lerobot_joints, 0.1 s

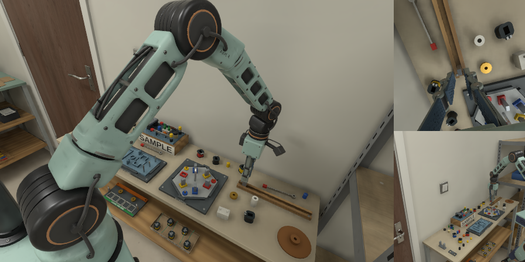R joints -6 42 -10 93 9 46 61, 567 -6 911, 0 0 -100, -93 -37 0, 22. Torso joints 387. Base. Camera 58 -297 1467, 54 63 -56, 78 -62 6
{"j1.pos": -6.1, "j2.pos": 41.6, "j3.pos": -9.6, "j4.pos": 93.0, "j5.pos": 9.1, "j6.pos": 46.3, "j7.pos": 61.0, "grip.pos": 16, "t1.pos": 387.2, "forward.pos": 0.0, "left.pos": 0.0, "turn_left.pos": 0.0}

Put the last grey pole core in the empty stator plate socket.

{"j1.pos": -5.9, "j2.pos": 42.3, "j3.pos": -9.5, "j4.pos": 93.2, "j5.pos": 9.3, "j6.pos": 45.4, "j7.pos": 60.8, "grip.pos": 16, "t1.pos": 387.1, "forward.pos": 0.0, "left.pos": 0.0, "turn_left.pos": 0.0}
